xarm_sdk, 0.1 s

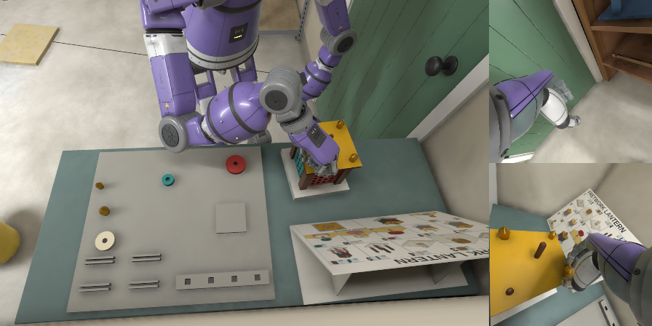R 482 -5 988, 5 4 -100, 88 47 6, 29, tips 15 23 124, 24 67 126, 6 68 125, -10 42 62. L 168 302 471, -5 -6 -100, -64 -77 8, 40, tips 15 -19 124, 21 -74 125, 4 -74 125, -12 -75 122. Base. Camera 682 -299 1572, -41 22 -89, 43 90 2
right.set_servo_cartesian([482.2, -4.7, 988.0, 176.5, -0.5, 118.3])
right.set_gripper_position(258)
right.move_thumb(15.2, 23.4, 123.7)
right.move_index(24.4, 67.3, 125.6)
right.move_middle(6.3, 67.8, 125.1)
right.move_ring(-9.8, 41.6, 61.6)
left.set_servo_cartesian([168.1, 302.2, 471.4, 175.3, 0.2, -39.6])
left.set_gripper_position(354)
left.move_thumb(15.2, -19.2, 124.1)
left.move_index(20.9, -73.8, 125.2)
left.move_middle(4.1, -74.4, 125.2)
left.move_ring(-12.4, -75.1, 121.7)
base.move(0.0, 0.0, 0.0)

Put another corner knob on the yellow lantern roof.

right.set_servo_cartesian([481.7, -3.9, 992.0, 175.3, -0.5, 118.3])
right.set_gripper_position(292)
right.move_thumb(15.6, 19.1, 123.9)
right.move_index(23.3, 67.0, 125.6)
right.move_middle(6.3, 68.0, 125.0)
right.move_ring(-9.8, 41.0, 65.2)
left.set_gripper_position(356)
left.move_thumb(15.4, -18.9, 124.2)
left.move_middle(4.1, -74.7, 125.4)
left.move_ring(-12.4, -75.0, 121.7)
